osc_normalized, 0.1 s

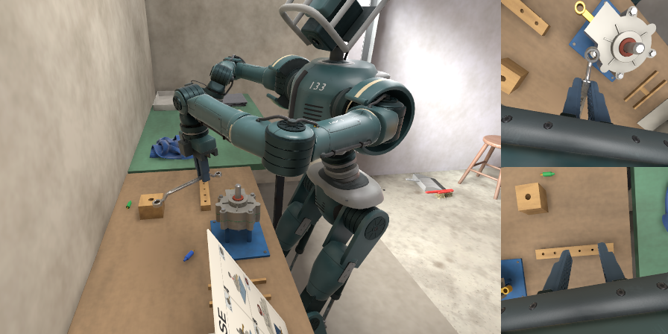R 371 -262 210, 40 -4 -92, -10 -100 0, 40. L 433 39 199, -12 -3 -99, -26 97 0, 11. Base. Camera 606 782 598, -34 -83 -44, -93 37 2

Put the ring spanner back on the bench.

[0.000, 0.000, 0.000, 0.000, 0.000, 0.000, 0.28, 0.003, -0.006, -0.077, 0.000, 0.000, 0.000, 1.00, 0.000, 0.000, 0.000]
